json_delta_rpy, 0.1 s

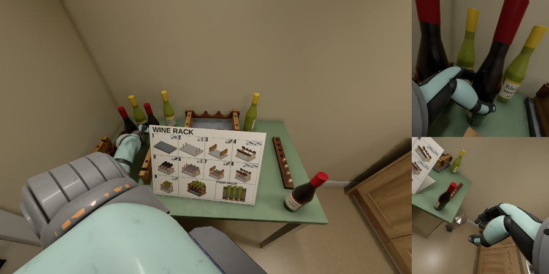R 343 -257 352, 0 0 -100, 92 38 0, 26, tips 12 20 105, 20 59 105, 6 59 105. L 310 645 92, 85 -6 -52, -6 -100 0, 56, tips 13 -7 105, 20 -76 105, 5 -76 105. Base. Head 42 46. Camera 63 54 639, 50 46 -73, 67 -75 -2

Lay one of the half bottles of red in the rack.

{"right": {"grip": 0.33}, "left": {"grip": 0.45, "thumb": {"thumb_x": 0.5, "thumb_y": -4.7, "thumb_z": -1.5}, "index": {"index_x": 0.0, "index_y": 2.5, "index_z": 0.0}, "middle": {"middle_x": 0.0, "middle_y": 1.9, "middle_z": -0.6}}}
